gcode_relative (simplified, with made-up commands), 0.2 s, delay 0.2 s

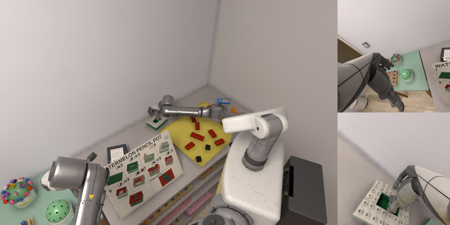R 716 -493 837, 6 6 -100, 97 -25 4, 13, tips 16 30 122, 18 70 124, 7 48 68, -11 46 61. L 606 296 1238, 0 0 -100, -100 0 0, 104, tips 9 10 133, 25 -112 135, 6 -113 135, -11 -113 131. Base. Camera 138 456 1913, 32 -66 -68, -91 -42 -1

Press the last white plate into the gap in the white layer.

T1 G91 G1 X0.5 Y0.1 Z-2.6 A0.0 B0.0 C0.0 S0.0
T1 M100 (thumb) 1.0 -2.0 0.8
T1 M100 (index) -0.1 2.1 1.5
T1 M100 (middle) 0.0 1.0 0.1
T2 G91 G1 X-0.3 Y0.2 Z0.1
